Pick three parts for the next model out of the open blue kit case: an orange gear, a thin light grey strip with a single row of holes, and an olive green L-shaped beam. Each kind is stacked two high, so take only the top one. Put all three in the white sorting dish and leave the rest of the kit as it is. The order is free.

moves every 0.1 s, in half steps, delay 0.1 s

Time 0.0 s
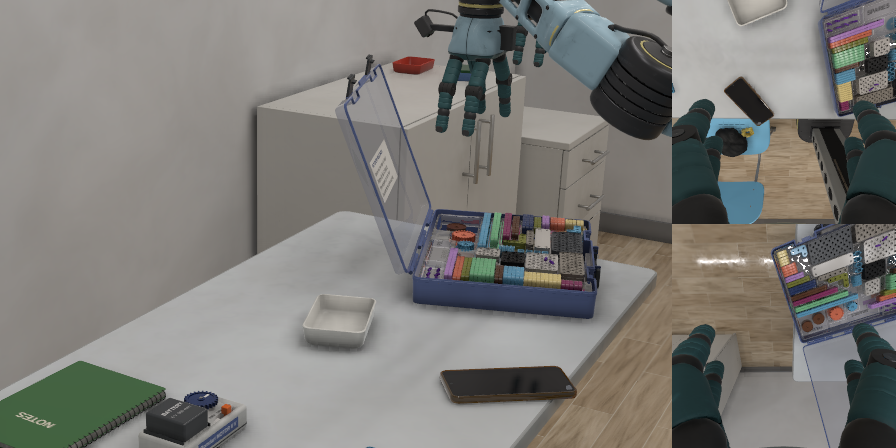C518 R595576735500600500450500413112t519434631i519566631m481566631r481434631e664553741 L552578622500600500549500587112t519566631i519434631m481434631r481566631e593557566

R504500500 L504498500
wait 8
L504502506t500499500i500501500m500501500r500499500
R504498506 L513512528t500488500i500512500m500512500r500488500e498492510
R506498510500502500500 L524526553500498500500e495490520
R509498514e508492504 L535538575498494498500t500489500i500511500m500511500r500489500e489492534
R511500516e510488504 L542548590498492496500t500489500i500511500m500511500r500489500e484496545
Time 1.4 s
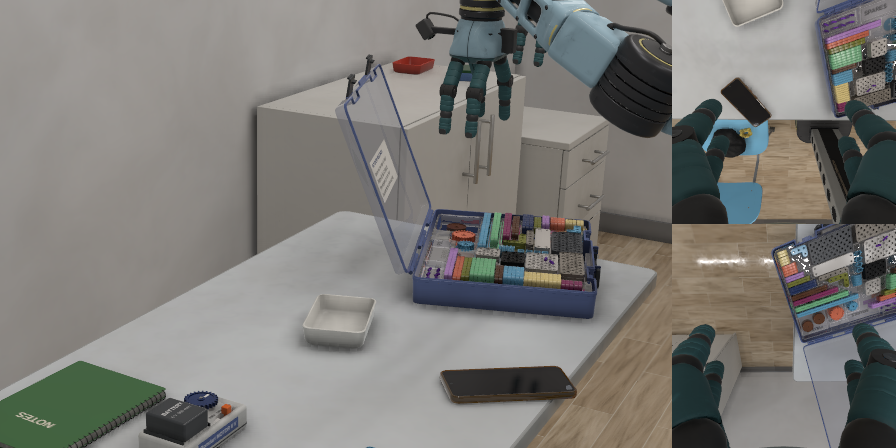C518 R595575735500600500450500413112t519434631i519566631m481566631r481434631e664553741 L553580625500600500549500587098t519557631i519442632m481442632r481558632e592556567

R511500516500502500500e510488504 L546552596498490494500t500489497i500511499m500511499r500489499
R509500516e510488502 L546554596498488494500t500489493i500511495m500511495r500489495
R509498516500502502500 L546556596498488494500t500485485i500511488m500511488r500489488
R509498516500502502500 L546558596498488494500t500485483i500516482m500516482r500484482
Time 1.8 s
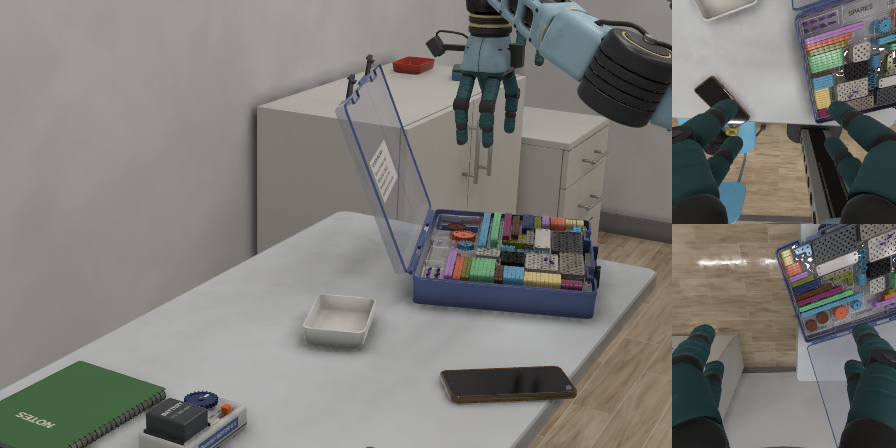C518 R596576738500600500449500414112t519434631i519566631m481566631r481434631e666551742 L560588640503600498545501589072t519543628i519455630m481455630r481545630e590555575

R511500516500504500500 L546560596498486494500t500488487i500514485m500514485r500486485
R509500514e506490500 L546560596500486492500t500492491i500511488m500511488r500489488
R509498514e508488500 L544562594500486492500t500492496i500509493m500509493r500491493
R509498514500502500500e508488500 L544564592500486492500t500490498i500508496m500508496r500492496
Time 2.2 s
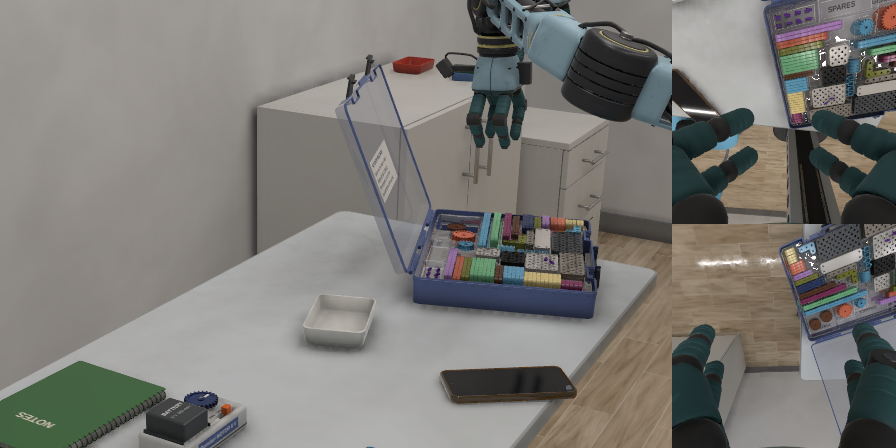C518 R597576740500600500448500415112t519434631i519566631m481566631r481434631e668550743 L566598656506600496538501592039t519526611i519472613m481472613r481528613e587557586

R508498512e506490500 L544564592500486494500t500490499i500510498m500510498r500490498
R508498512500502500500e506492500 L544568592500486494500t500495500i500506499m500506499r500494499
R506498512e506492498 L542570590500486494500t500497500i500505500m500505500r500495500
R506500510e504492498 L541572586500488494500i500501500m500501500r500499500
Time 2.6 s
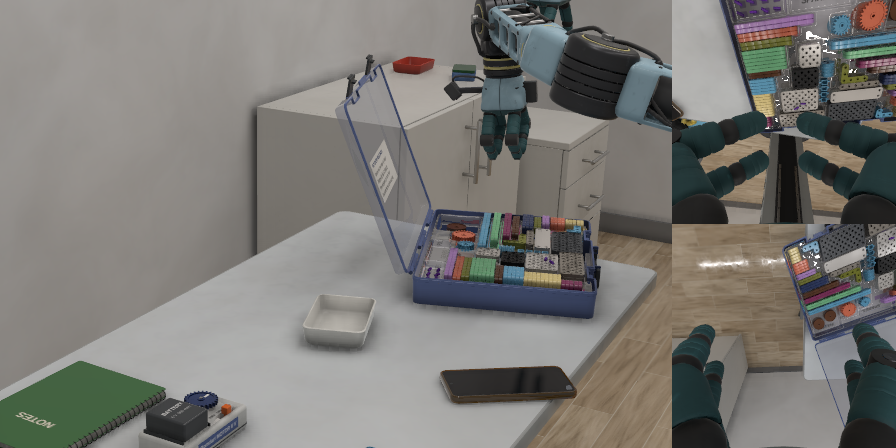C518 R598575743500600500447500415112t519434631i519566631m481566631r481434631e669548743 L573608671511599496531501595018t519516609i519481609m481481609r481519609e586560599

R506500510500502500500 L539576583500488494500t500496497i500506496m500506496r500494496
R508498510 L537580581500488494500t500499500i500503500m500503500r500497500
R508498510 L535584575500488494500t500496498i500506497m500506497r500494497
R508498510500502500500 L533588567500488494500t500501501i500499501m500499501r500501501
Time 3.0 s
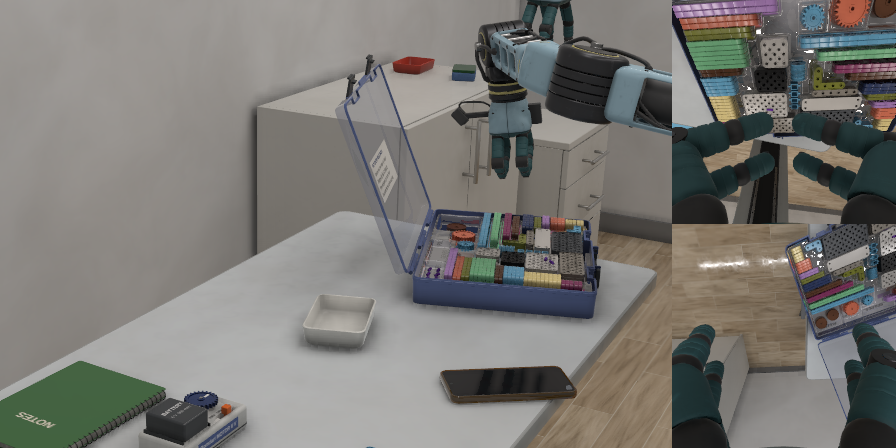C518 R598576745500600500446500416112t519434631i519566631m481566631r481434631e670547743 L579620685515599495524501597011t519513608i519486607m481486607r481514607e587565612

R506500510 L524586551i500500501m500500501r500500501
R506500510 L517578533i500499502m500499502r500501502
R506498506502502500500 L509554518t500501501e509526524
R504498502e500496500 Le504510510
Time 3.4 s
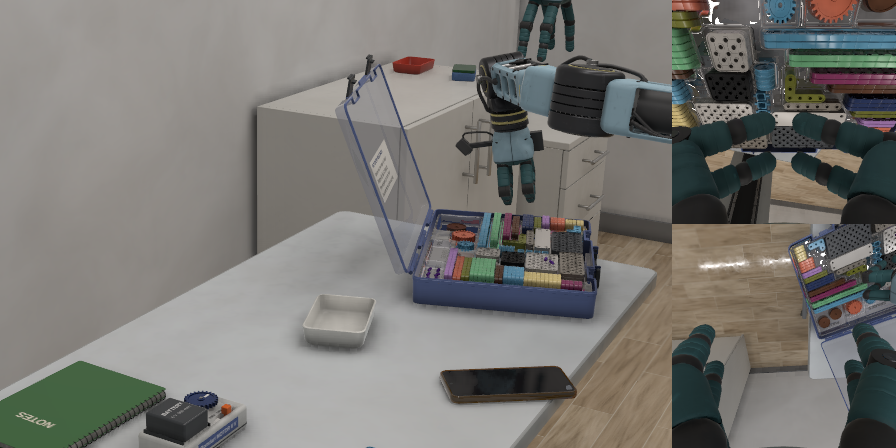C518 R599576747500600500446500416112t519434631i519566631m481566631r481434631e671547744 L583634694519598495519501598011t519514608i519486608m481486608r481514608e590573622

Re498502496 L502510500
hold
hold
hold
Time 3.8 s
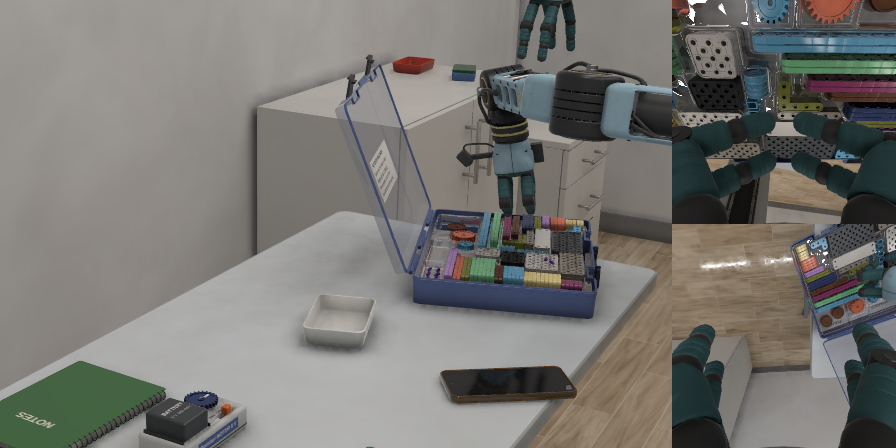C518 R599575747500600500445501416112t519434631i519566631m481566631r481434631e671547744 L584638695518598496519501598012t519514609i519486609m481486609r481514609e591574623

hold
hold
R504498496
L502498496
R504498496
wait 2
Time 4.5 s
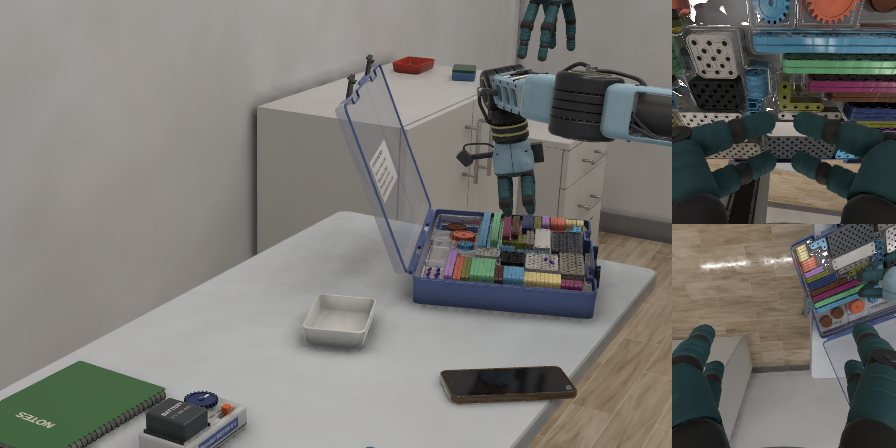C518 R600575747500600500445501416112t519434631i519566631m481566631r481434631e671547744 L584638695518598496519500598012t519514609i519486609m481486609r481514609e590574622

hold
L512522498
L520544497502498498500
L518556495
L512554496
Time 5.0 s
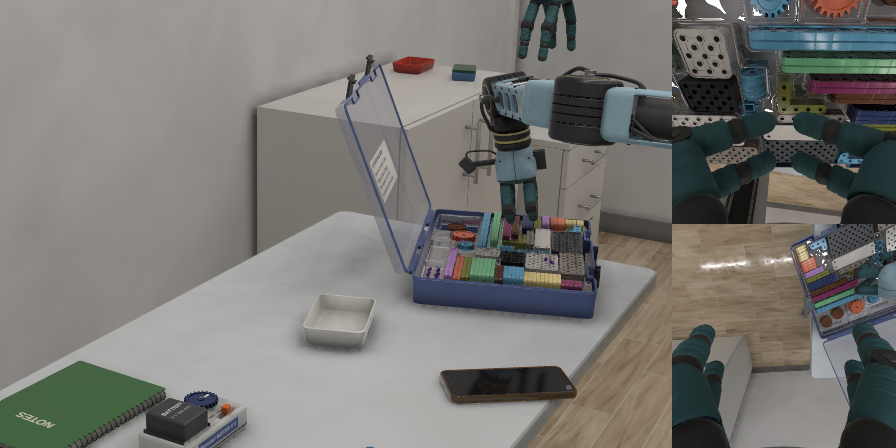C518 R600575747500600500445501416112t519434631i519566631m481566631r481434631e672547744 L586642695519598496519500598012t519514609i519486609m481486609r481514609e590576622

L506542496500500500500
L504532498
L502522498
L502514498e504502504
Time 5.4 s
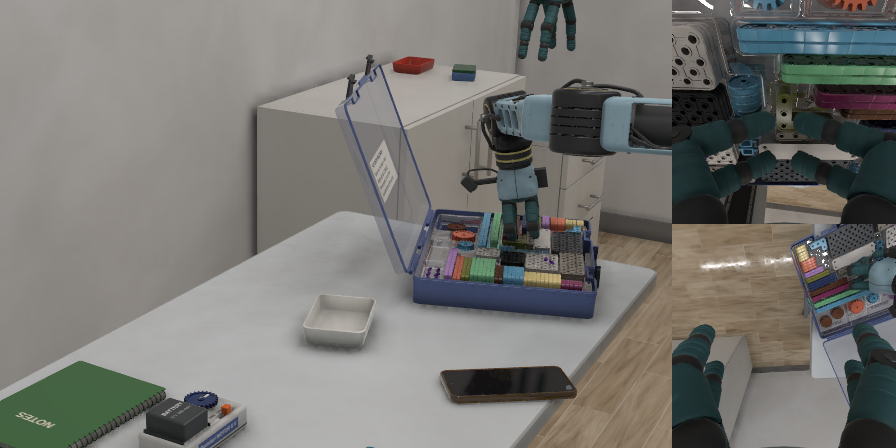C518 R600575747500600500445501416112t519434631i519566631m481566631r481434631e672547744 L587649695519598496518500598012t519514609i519486609m481486609r481514609e590580622

Re498502498
hold
hold
Lt500495500i500505500m500505500r500495500
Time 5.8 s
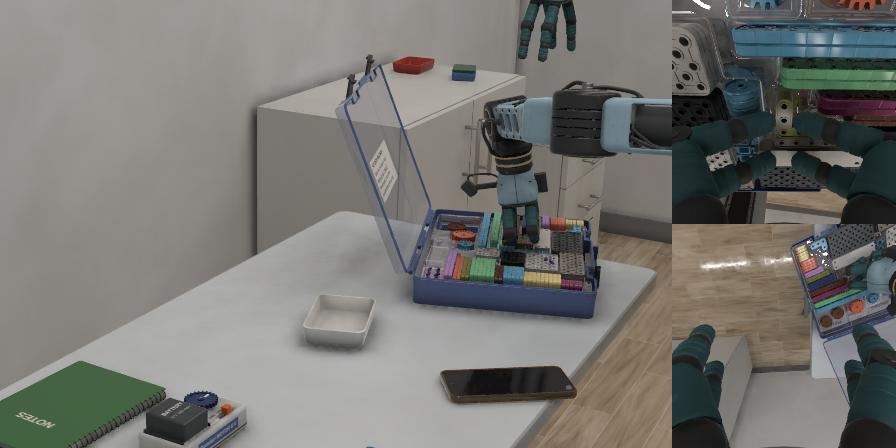C518 R600575747500600500445501416112t519434631i519566631m481566631r481434631e672547744 L587650695519598496519500598012t519514609i519486609m481486609r481514609e591580623

hold
Lt500495500i500505500m500505500r500495500
Lt500500499i500500499m500505500r500495500
Lt500501500i500499500m500505500r500495500
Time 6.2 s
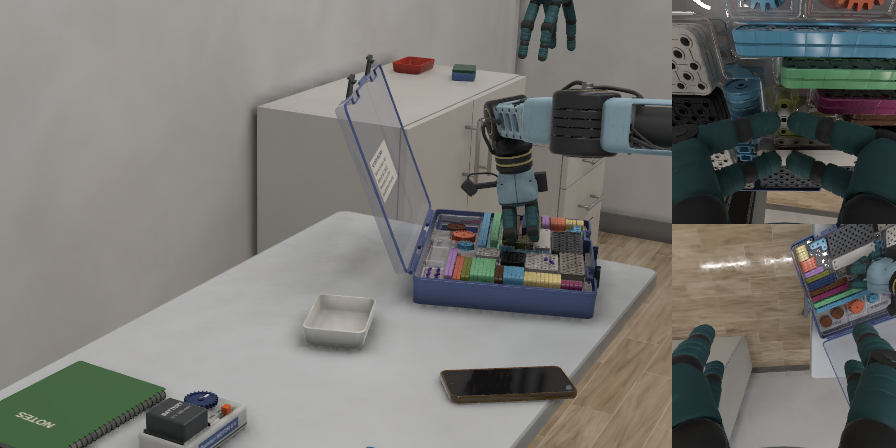C518 R600575747500600500445501416112t519434631i519566631m481566631r481434631e672547744 L587650695519598497519500598003t519509609i519490609m481491609r481509609e591580623

Lt500499499i500502499m500501499r500499499
Lt500497499i500505498m500502497r500498497
Lm500502497r500498497
Lt500497499
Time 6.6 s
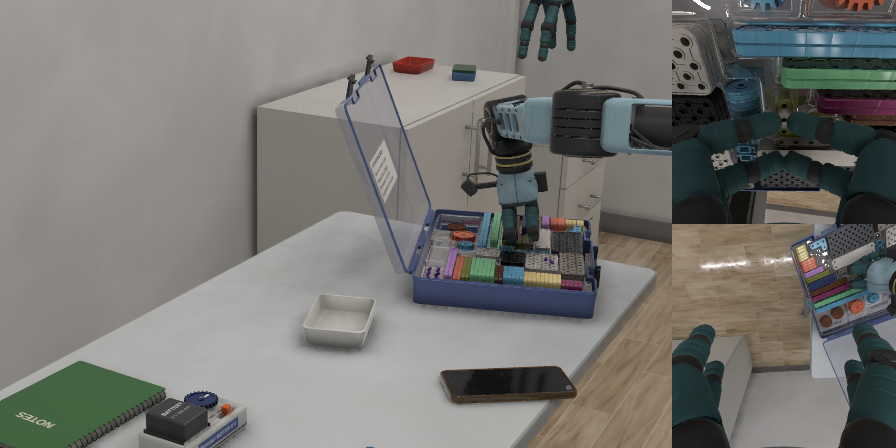C518 R600575747500600500445501416112t519434631i519566631m481566631r481434631e672547744 L587650695519598497519500598003t519509609i519491609m481493608r481507608e591580623

L500494498
L500486498
L500474498
L502462498t500498499i500503498m500500499r500500499
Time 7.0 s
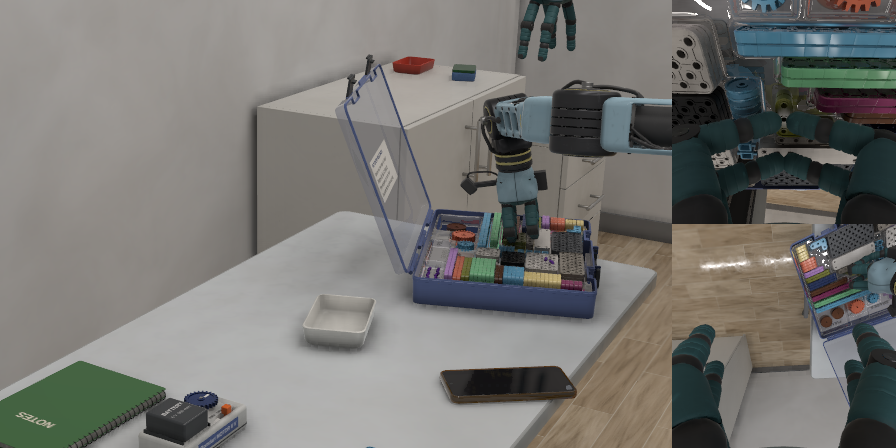C518 R600575747500600500445501416112t519434631i519566631m481566631r481434631e672547744 L586649695519598497519500598002t519509609i519490609m481494608r481507608e590580623

L502448498e498470498
L502442498
L502454498m500501500r500499500
L502474498
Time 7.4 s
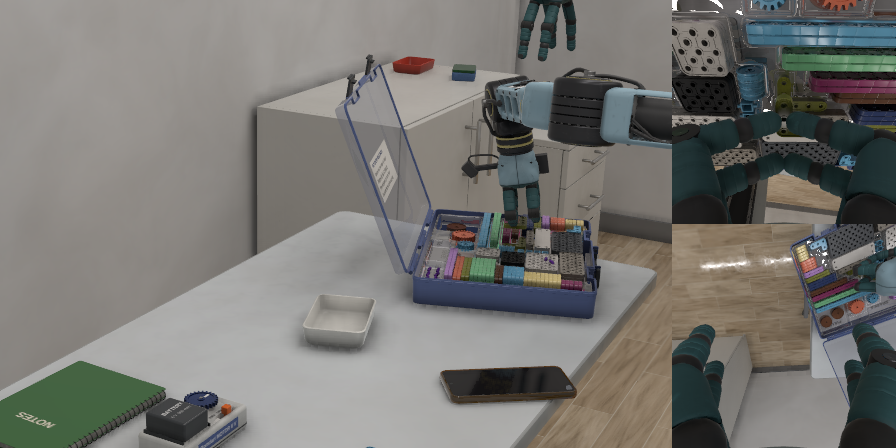C518 R600575747500600500445501416112t519434631i519566631m481566631r481434631e672547744 L586641695519598497519500598002t519509609i519490609m481493607r481507607e590576622

L502488498
hold
hold
hold
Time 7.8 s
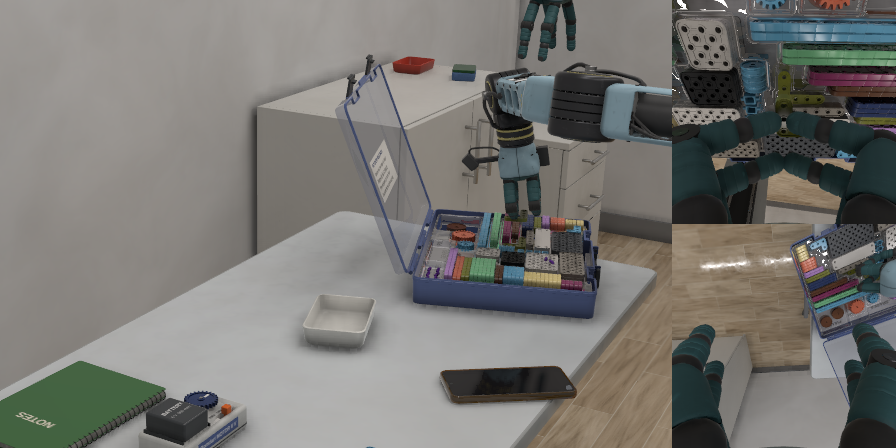C518 R600575747500600500445501416112t519434631i519566631m481566631r481434631e672547744 L586639695519598496519500598002t519509609i519490609m481493608r481507608e590574622

hold
hold
hold
hold
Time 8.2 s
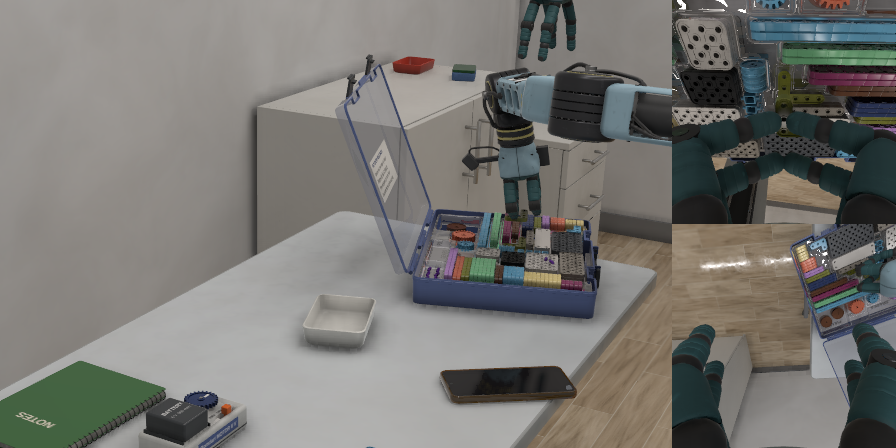C518 R600575747500600500445501416112t519434631i519566631m481566631r481434631e672547744 L586639695519598496519500598002t519509609i519490609m481493608r481507608e590574622

hold
hold
L501480474
L498464446502500502500
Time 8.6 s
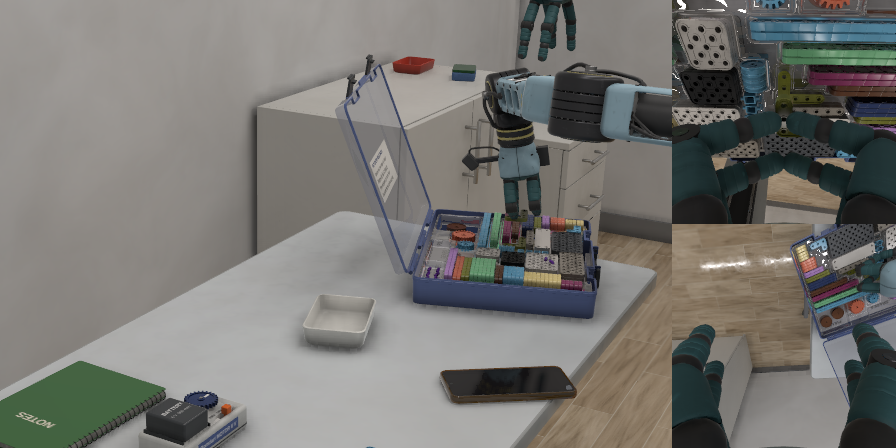C518 R600575747500600500445501416112t519434631i519566631m481566631r481434631e672547744 L586639695519598496519500598002t519509609i519490609m481493608r481507608e590574622

L489456410502500506500
L479458383502500510500
L467468365502500512500e479470365
L457476360502500512500t500498498
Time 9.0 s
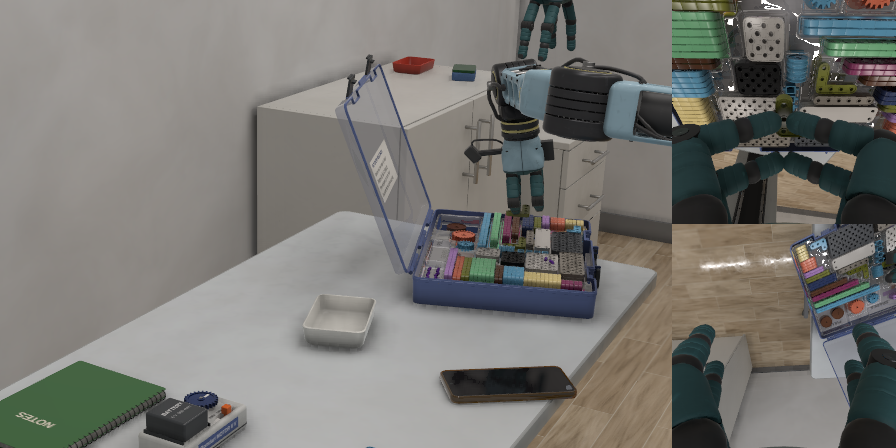C518 R600575747500600500445500416112t519434631i519566631m481566631r481434631e672547744 L584633681515599498518499598002t519509609i519490609m481493608r481507608e586571609

L445484360502500512500t500497498i500504497m500502499r500498499
L435490364501500514500i500505497
L423496371501500514500r500497498
L413500379501500514500
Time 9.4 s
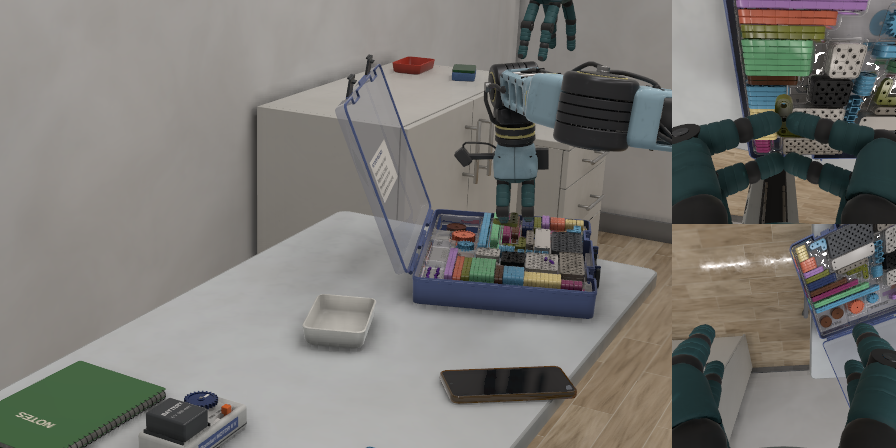C518 R600575747500600500445501416112t519434631i519566631m481566631r481434631e671547744 L575630659507600501518498598002t519509609i519490609m481493608r481507608e585568586

L402506388501500516500e521508415
L392510398503500516500e519506433
L382514408503500516500e514506455
L375520419503500516500
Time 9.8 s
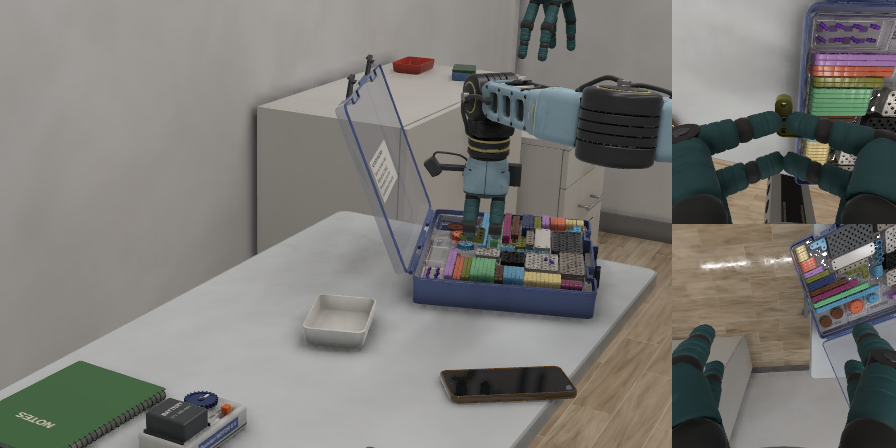C518 R600575747500600501445501416112t519434631i519566631m481566631r481434631e671547744 L558631642499600502518498598002t519509609i519490609m481493608r481506608e588569571

L369524433503500518500
L364530443501498518500
L362534457501498518500
L363542467503500518500
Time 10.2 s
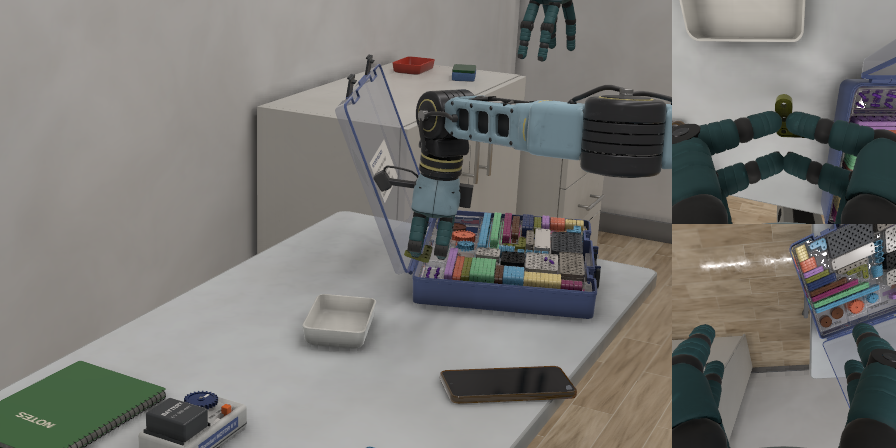C518 R599575747500600501445501416112t519434631i519566631m481566631r481434631e671547744 L537635631492600504518497598002t519509609i519490609m481493608r481506608e589571568

L371548481503500518500
L386554490503500516500
L412558495
L440558498500500510500
